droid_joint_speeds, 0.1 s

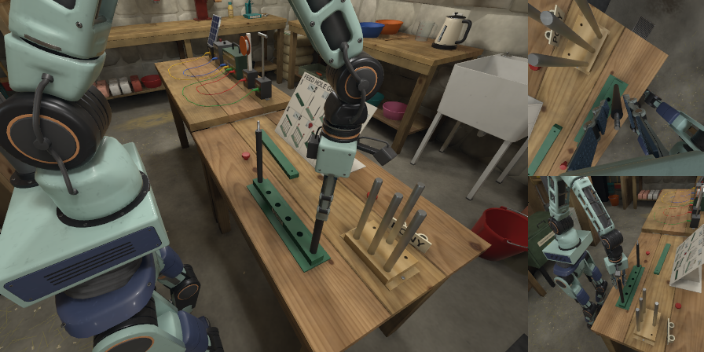R joints 17 27 -7 118 5 35 -158, 421 -161 219, 0 0 -100, -75 -67 0, 34. Torso joints 445. Base. Camera 124 -415 621, 37 66 -65, 86 -50 -1

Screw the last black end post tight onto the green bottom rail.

[-0.01, 0.00, -0.01, 0.00, 0.00, 0.00, 0.03, 1.00, 0.000, 0.000, 0.000, 0.00]
